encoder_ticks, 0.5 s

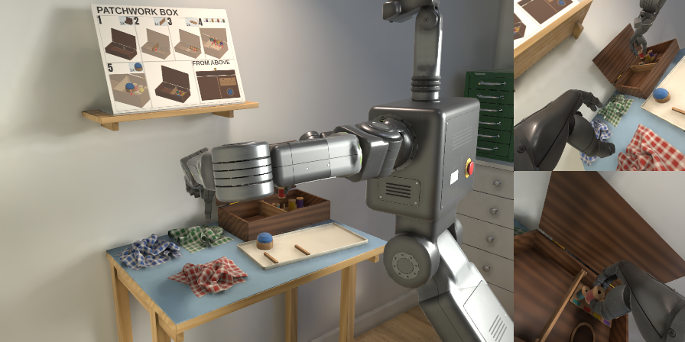R joints 71 41 -83 105 30 -78 81, 546 -171 119, 14 -3 -99, 97 -20 14, 20, tips 15 29 125, 24 64 125, 6 62 125, -10 42 56, -22 42 51. L joints 107 80 -117 113 109 -23 -24, 462 278 201, 25 -23 -94, -69 64 -34, 73, tips 15 -2 125, 24 -90 126, 6 -91 125, -10 -40 66, -21 -39 60. Torso joints 320. Base. Camera -393 1082 604, 62 -74 -26, -77 -64 -2
2859,2510,1107,3242,2385,1156,2967,20,15,29,125,24,64,125,6,62,125,-10,42,56,-22,42,51,3261,2957,721,3336,3283,1782,1769,73,15,-2,125,24,-90,126,6,-91,125,-10,-40,66,-21,-39,60,320,0,0,2048

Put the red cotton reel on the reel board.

2845,2545,1112,3189,2386,1217,2942,5,17,40,122,23,59,124,6,58,124,-10,43,56,-22,42,51,3263,2958,721,3336,3282,1781,1771,73,16,-3,124,24,-91,126,6,-91,125,-10,-40,66,-21,-39,60,320,0,0,2048
